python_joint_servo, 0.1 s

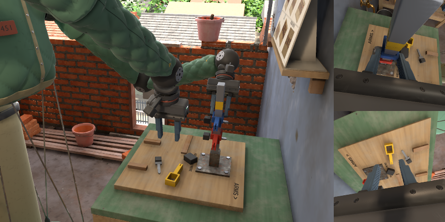R joints 109 21 -128 111 99 -47 -14, 668 31 220, -1 14 -99, -100 -9 0, 42. L joints 26 36 -17 103 -99 88 -51, 765 246 222, 9 -70 -70, -99 -13 0, 37. Torso joints 838. Camera 970 -678 652, -36 83 -42, 92 40 1
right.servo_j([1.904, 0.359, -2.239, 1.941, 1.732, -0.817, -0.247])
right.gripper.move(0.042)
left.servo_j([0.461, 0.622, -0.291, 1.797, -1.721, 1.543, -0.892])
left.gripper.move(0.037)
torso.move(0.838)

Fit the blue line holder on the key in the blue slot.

left.servo_j([0.459, 0.622, -0.290, 1.798, -1.720, 1.543, -0.892])
left.gripper.move(0.056)
